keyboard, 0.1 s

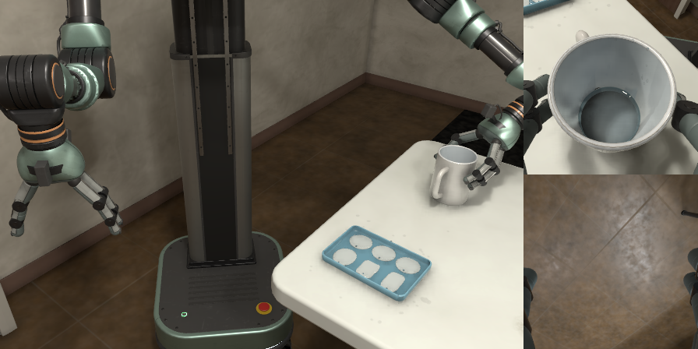R -300 476 608, 0 100 0, 99 0 11, 126, tips 0 -75 146, 12 74 147, -12 74 147. L 422 556 913, -73 65 -22, -28 1 96, 95, tips 0 57 146, 12 -55 147, -12 -55 147. Camera 632, 0 53 85, 100 0 0

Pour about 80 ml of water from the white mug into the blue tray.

L> d2 r16 z31 thumb 0 3 0 index 0 -3 0 middle 0 -3 0
